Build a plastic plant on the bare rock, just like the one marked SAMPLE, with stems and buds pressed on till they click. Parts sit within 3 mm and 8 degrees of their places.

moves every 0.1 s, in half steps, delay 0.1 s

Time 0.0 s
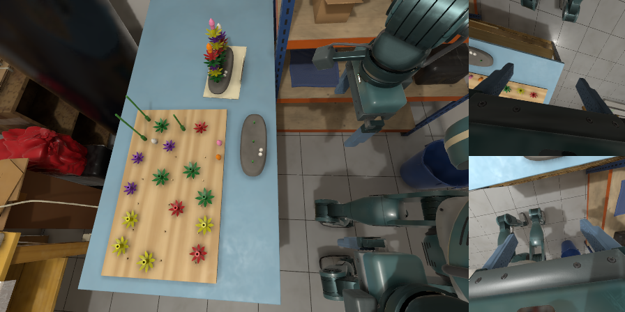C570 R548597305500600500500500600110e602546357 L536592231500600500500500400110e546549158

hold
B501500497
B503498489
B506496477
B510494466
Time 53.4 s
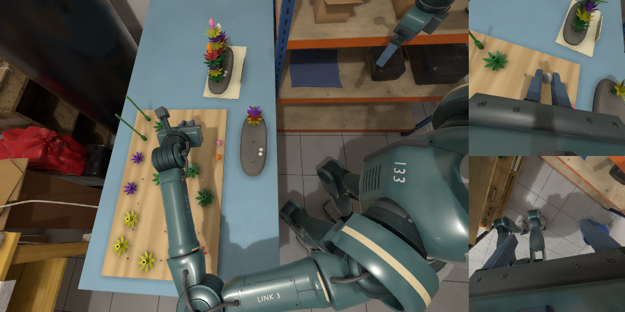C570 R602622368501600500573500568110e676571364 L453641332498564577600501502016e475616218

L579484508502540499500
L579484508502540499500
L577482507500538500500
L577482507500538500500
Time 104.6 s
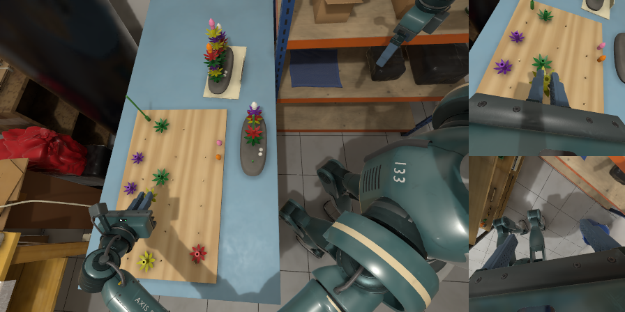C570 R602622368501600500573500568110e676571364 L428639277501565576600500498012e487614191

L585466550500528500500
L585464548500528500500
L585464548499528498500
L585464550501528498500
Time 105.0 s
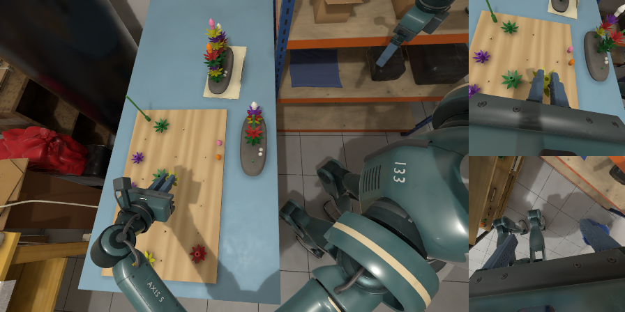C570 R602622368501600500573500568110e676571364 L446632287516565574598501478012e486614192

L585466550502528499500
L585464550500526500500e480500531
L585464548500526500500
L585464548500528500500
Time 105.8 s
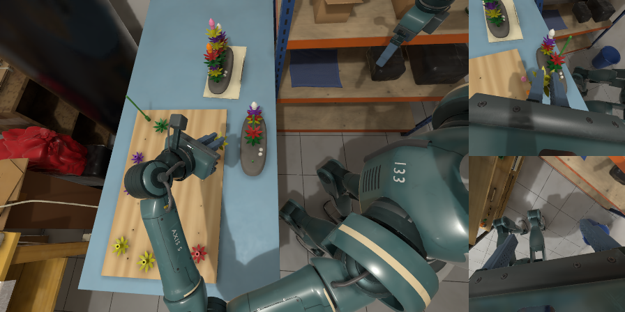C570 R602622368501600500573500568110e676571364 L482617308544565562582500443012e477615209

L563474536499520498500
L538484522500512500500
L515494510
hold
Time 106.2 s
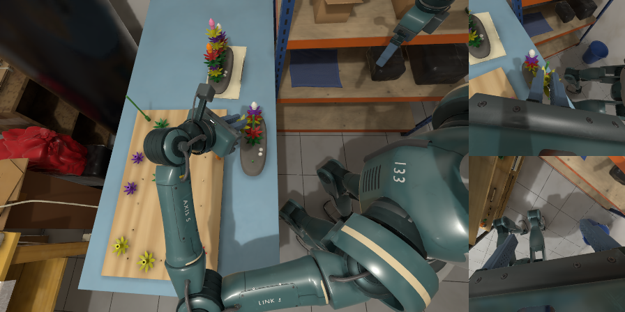C570 R602622369501600500573500568110e676571364 L495612315552565556573500432012e474614220

L500500500
hold
hold
L513500515
L527500530e495492520
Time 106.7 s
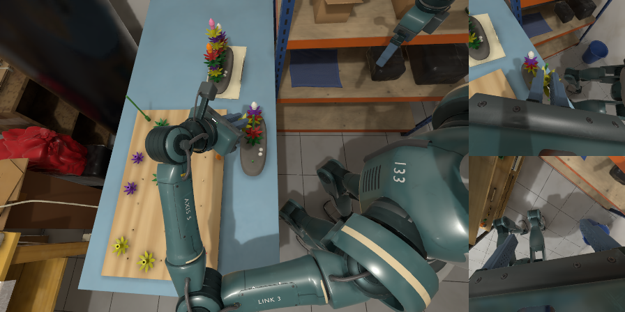C570 R602622368501600500573500568110e676571364 L495611315552564556573500431012e474614221

L533502536e496494528
L530502531e497500524
L521506521
L514510513
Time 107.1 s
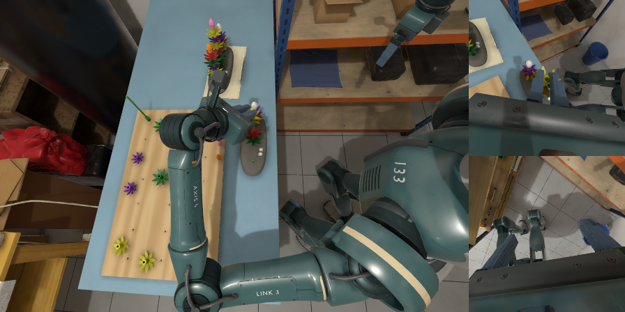C570 R602622368501600500573500568110e676571364 L501612322552564556573500431012e473614226

L508512506
L506512505
L502514501
L500516500
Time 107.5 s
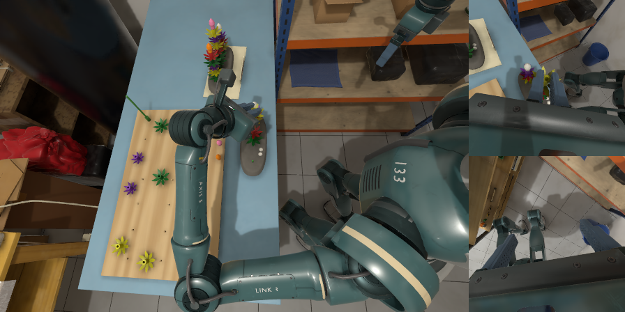C570 R602622368501600500573500568110e676571364 L503614324552564556573500431012e473614227

hold
L500504500
hold
hold
L500516500
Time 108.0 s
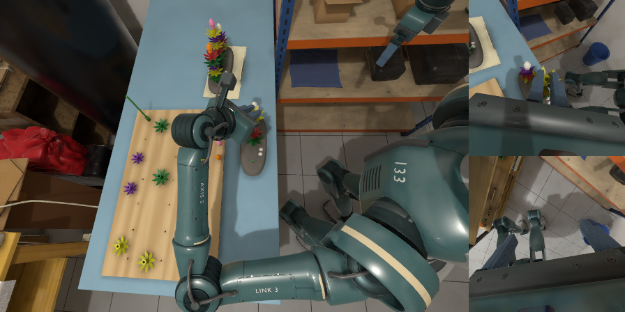C570 R602622368501600500573500568110e676571364 L503616324552564556573500431012e473615226

L500534500
L500552500
L500558500
L500558500
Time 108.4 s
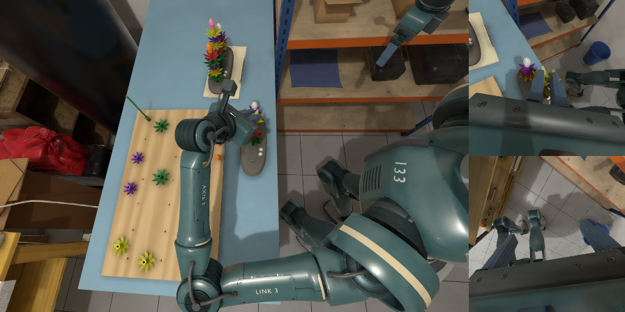C570 R602622368501600500573500568110e676571364 L503622324552564556573500431012e474618225

L500552500
L500540500
L500526500
L500512500
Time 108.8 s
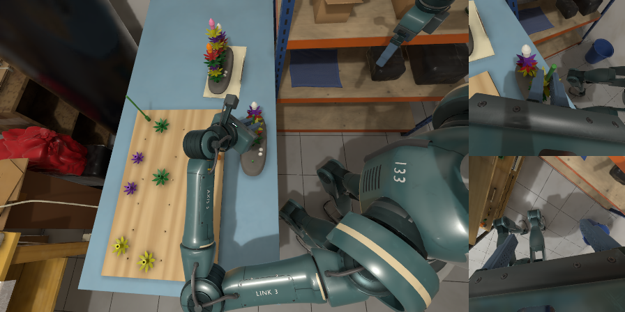C570 R602622368501600500573500568110e676571364 L503633324552564556573500431012e475622222

hold
hold
L500504500500500500518
hold
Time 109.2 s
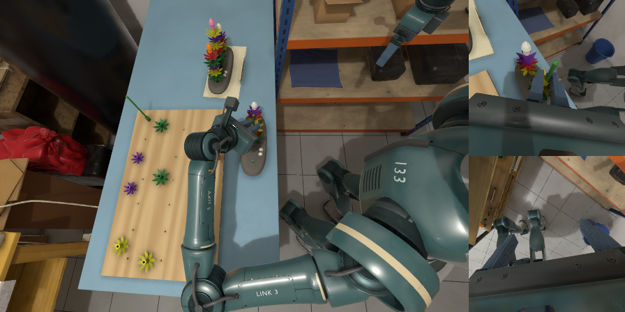C570 R602622368501600500573500568110e676571364 L503634324552564556573501431012e475622222

hold
hold
L497496497
L488486487
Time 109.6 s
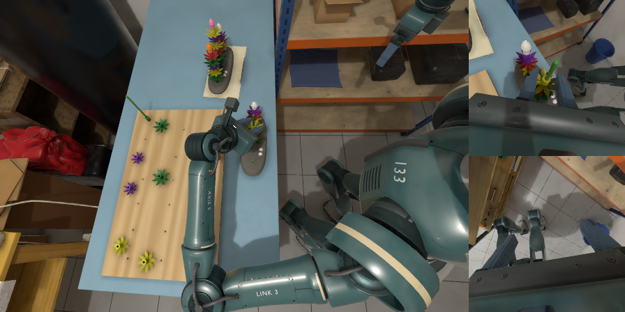C570 R602622368501600500573500568110e676571364 L503635324552564556573500431030e475622221

L474472474
L459460460
L446458451499498498500
L426474459500488500500
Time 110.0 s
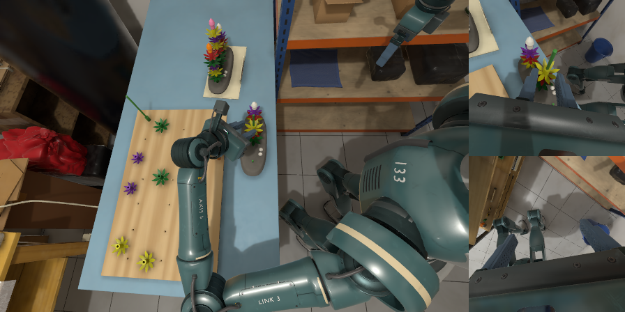C570 R602622368501600500573500568110e676571364 L497629317552564556573501432030e475620218

L409500473500476500500
L400520485498470501500
L402528491498468501500
L403532495500466500500e508496477
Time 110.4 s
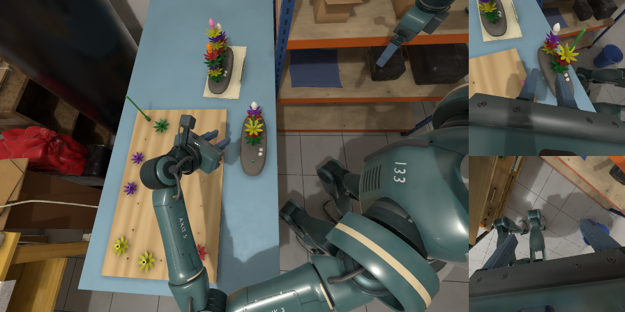C570 R602622368501600500573500568110e676571364 L478629312542564564583500445030e477619210

L401532496500464500500
L401528496500464500500
L400532494500466500500
L402532493501466502500
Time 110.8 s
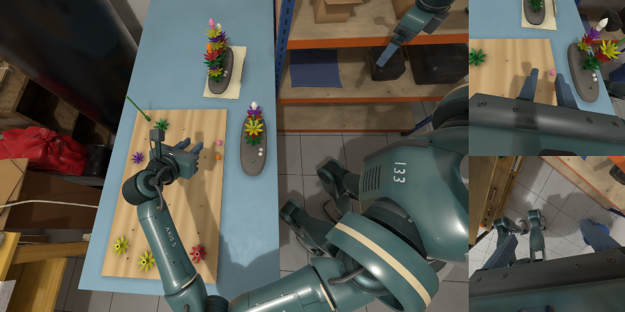C570 R602622368501600500573500568110e676571364 L457635311525564573595499468030e478619207

L400532494499466502500
L403530495498464501500
L403530495500464500500
L403530495501466502500
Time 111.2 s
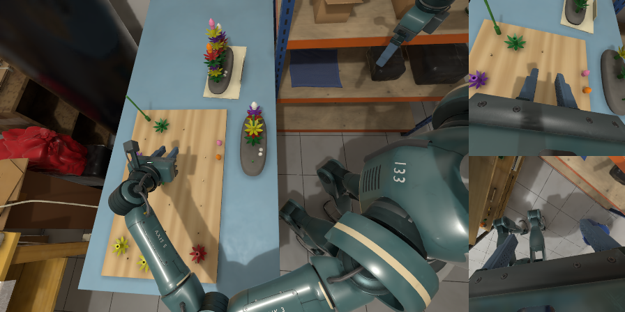C570 R602622368501600500573500568110e676571364 L436642309506564576600499492030e478620209

L400530494501466502500
L401530496500466500500
L403530495500466500500
L411526495501468502500
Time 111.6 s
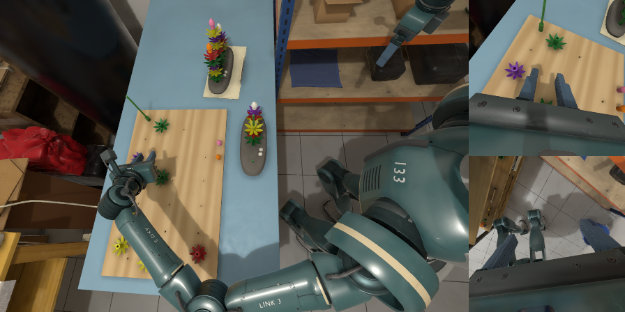C570 R602622368501600500573500568110e676571364 L415648308488564576599499516030e476622214

L424522495501472502500
L453514497500482500500
L479506500498492501500
hold
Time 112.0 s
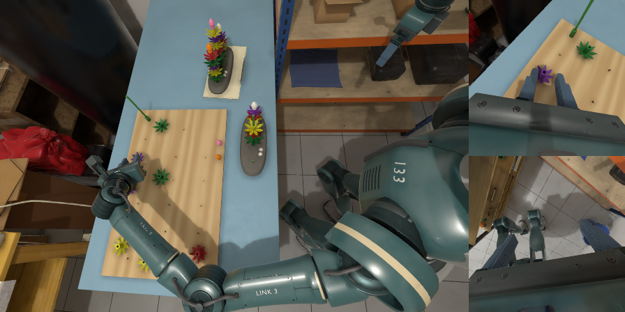C570 R602622368501600500573500568110e676571364 L402652307476564573595499532030e475624221

hold
hold
L497514511
L494528521
L493534525
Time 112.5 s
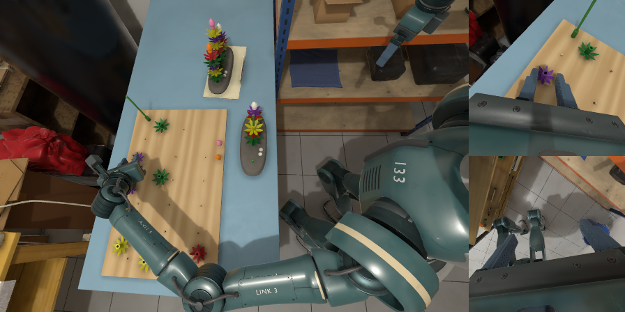C570 R602622368501600500573500568110e676571364 L402653307475565572595500533030e475624222

L493528519
L496524516
L495520512
L498512507
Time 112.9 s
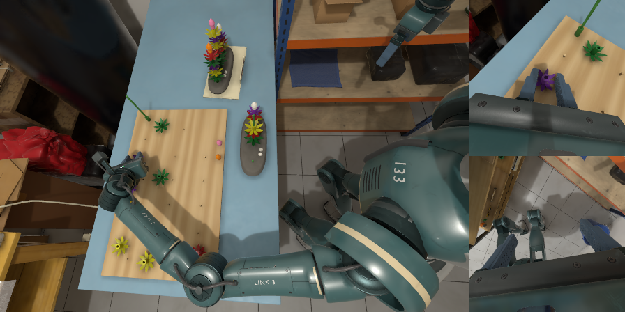C570 R602622368501600500573500568110e676571364 L400659312475565572595500532030e474626228

L499504502
hold
L500500500500500500470
hold
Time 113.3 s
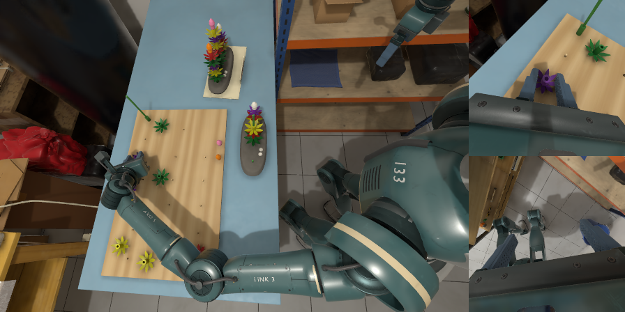C570 R602622368501600500573500568110e676571364 L400661313475565572595500533030e474627229

hold
hold
hold
hold
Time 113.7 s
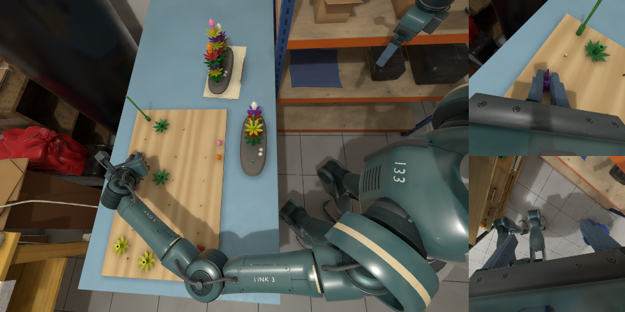C570 R602622368501600500573500568110e676571364 L400661313475565572595500532013e474627229

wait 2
L500476500
L504452501
L525434501500508500500
L549436502500516500500
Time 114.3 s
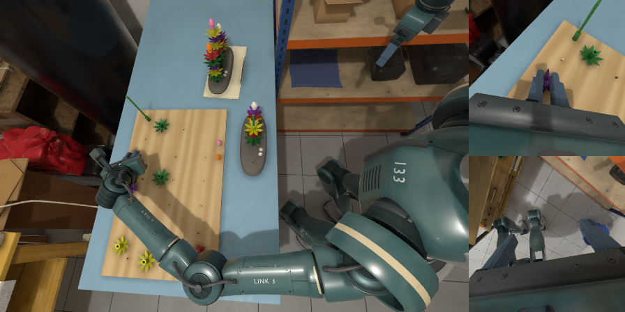C570 R602622368501600500573500568110e676571364 L401655313476565572595500532013e474625228

L572442504502524499500
L589452505502530499500e504482457
L597458503500532500500
L599460502499532498500
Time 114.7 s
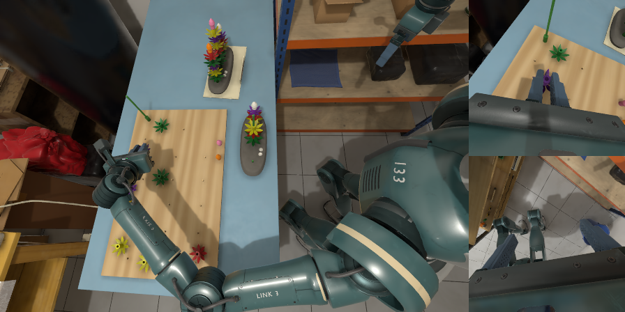C570 R602622368501600500573500568110e676571364 L417643313488564576599501515013e475621220

L599460504499534498500
L599460504502534499500
L599460504502534499500
L599462504499534498500
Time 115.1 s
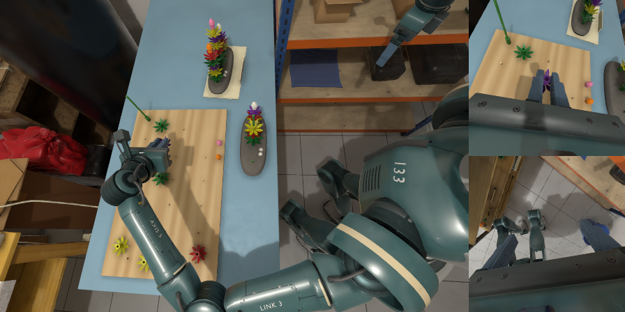C570 R602622368501600500573500568110e676571364 L437635314506564576600501492013e476619214

L597460505499534498500
L597460505500532500500
L597460503500532500500
L599460502499534498500
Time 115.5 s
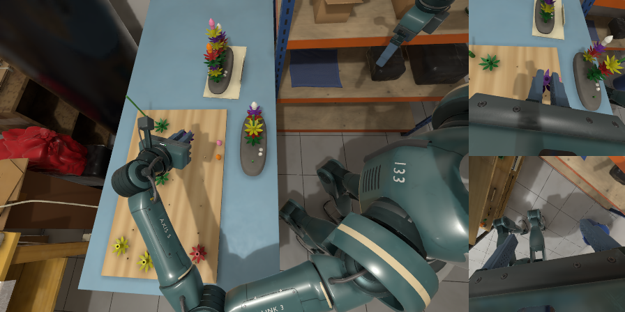C570 R602622368501600500573500568110e676571364 L458627315523565573595501469013e477617212

L599462502499534498500
L597462503502532499500
L597460503502532499500
L597460503499532498500
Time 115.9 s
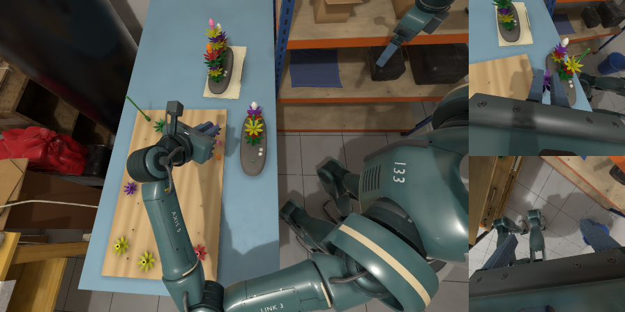C570 R602622368501600500573500568110e676571364 L478619316540564565585501448013e476616214

L587464504499528498500e492484529
L573470502500524500500
L544482500500516500500
L517494501
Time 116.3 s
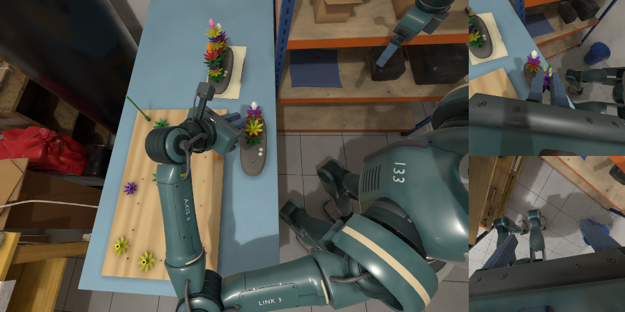C570 R602622368501600500573500568110e676571364 L495612316552564556574500432013e474614220

L502500501
hold
hold
L512500513
L524502526
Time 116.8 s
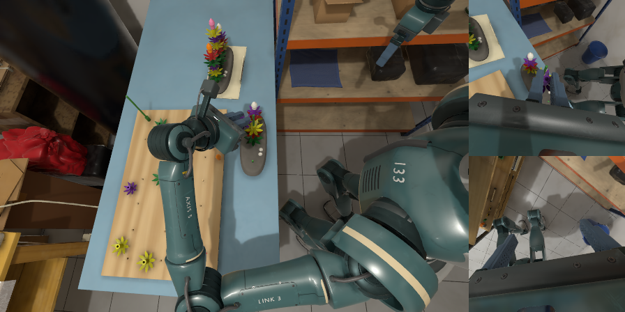C570 R602622368501600500573500568110e676571364 L496611316553564556573500431013e474613221

L528502531
L524502526
L518504518
L512508511
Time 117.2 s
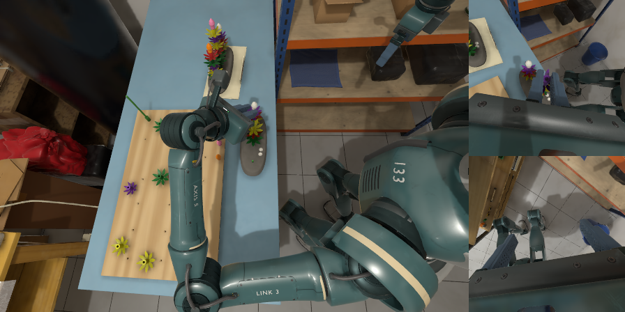C570 R602622368501600500573500568110e676571364 L501612322553564555573500431013e473613226

L506510507
L505512503
L502516501
L500516500
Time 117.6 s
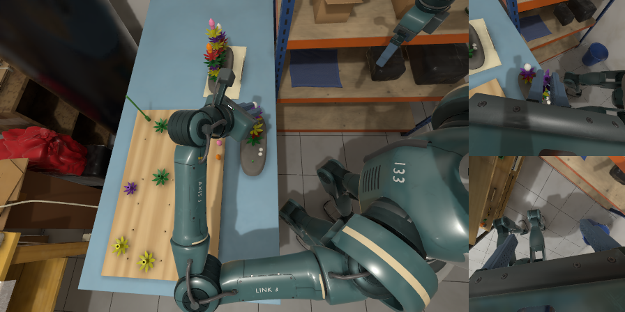C570 R602622368501600500573500568110e676571364 L503614323553564556573500431013e473614227

L500514500
hold
hold
hold
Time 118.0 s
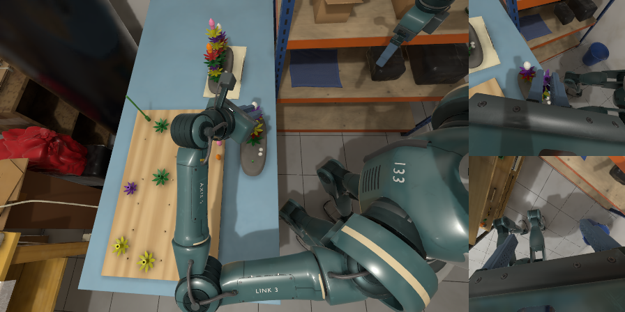C570 R602622368501600500573500568110e676571364 L503616323553564556573500431013e473615226

L500518500
L500536500
L500548500
L500548500
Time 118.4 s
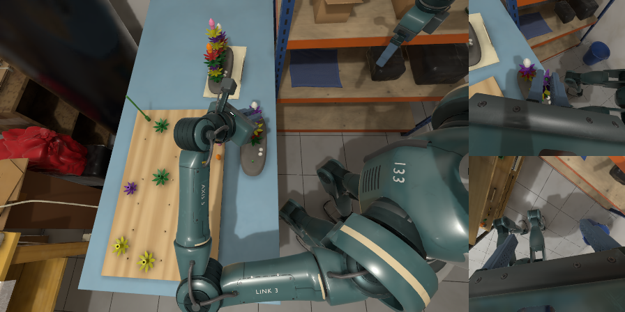C570 R602622368501600500573500568110e676571364 L503621323553564556573500431013e474617225

L500542500
L500528500
L500514500
hold
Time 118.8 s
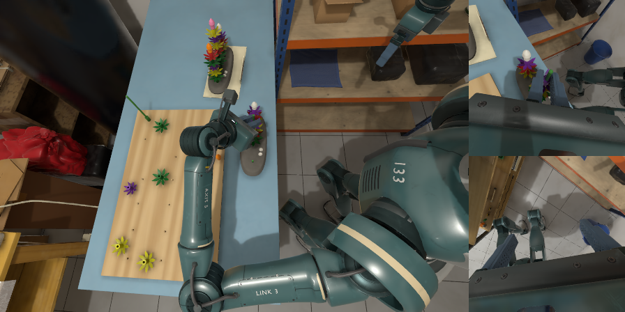C570 R602622368501600500573500568110e676571364 L503628323553564556573500431013e474620223

hold
L500502500500500500517
hold
hold
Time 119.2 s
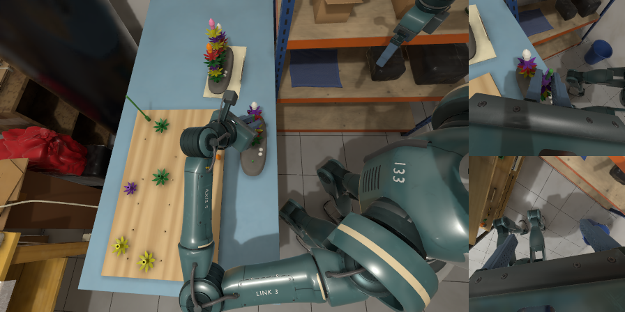C570 R602622368501600500573500568110e676571364 L503629323553564556573500431022e474620223

hold
L494492493
L482480480
L464464463
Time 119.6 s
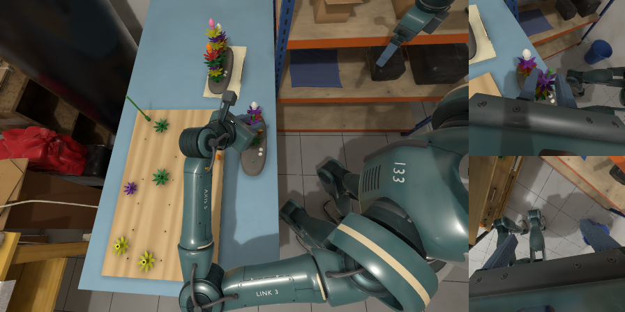C570 R602622368501600500573500568110e676571364 L502628323553564556573500431030e474620222

L449454448500498500500
L442464438500490500500
L441486434500476500500
L445508433500466500500
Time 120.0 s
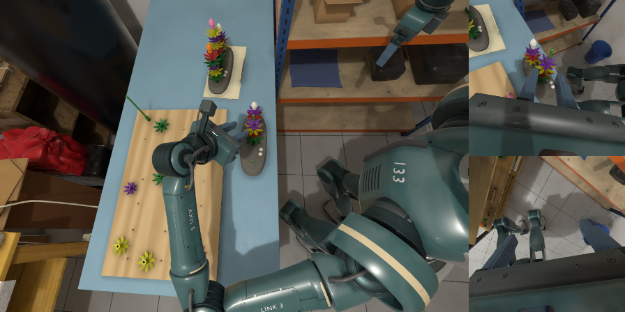C570 R602622369501600500573500568110e676571364 L492620311549564559576500435030e476617214

L447520434500462500500
L447526434500462500500
L444526431498462501500
L441528426498464499500
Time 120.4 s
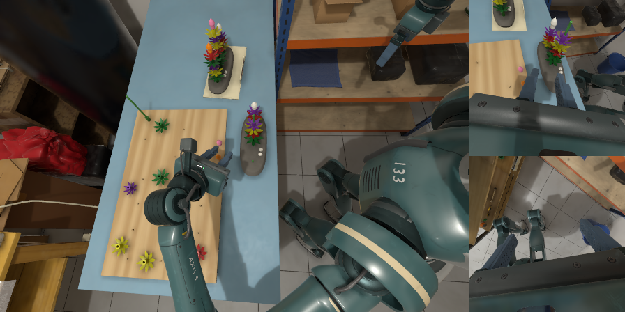C570 R602622368501600500573500568110e676571364 L481624297532564570591500458030e485614194

L438530422500464500500
L435532421500466500500
L437532420500468500500
L437532420500470500500e553480460
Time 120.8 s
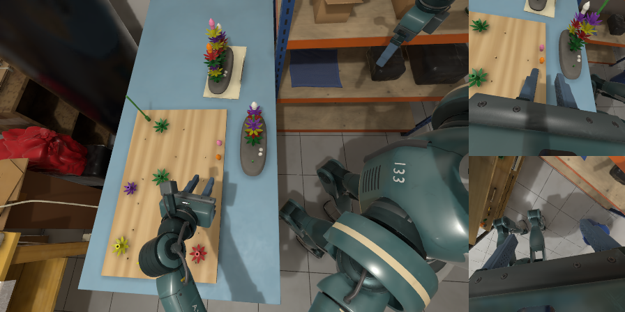C570 R602622368501600500573500568110e676571364 L467630281513564576598500483030e498607178

L437532419500470500500e547488468
L434532417500472500500
L437532419498476501500
L437532418498478501500
